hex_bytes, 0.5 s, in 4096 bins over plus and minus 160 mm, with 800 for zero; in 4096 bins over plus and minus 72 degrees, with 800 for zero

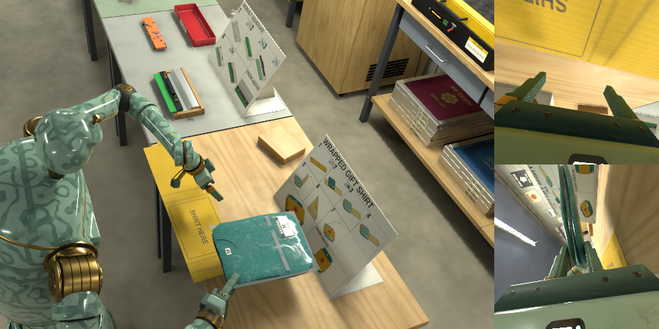R 92 1299 794, 47 0 88, 0 100 0, 30. L 18 1348 1191, 47 86 19, -38 1 93, 110. Base. Camera 1409, 7 72 69, 100 -10 0

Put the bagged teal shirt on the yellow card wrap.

803803805800800800D197FC8048008008008000007168027FD
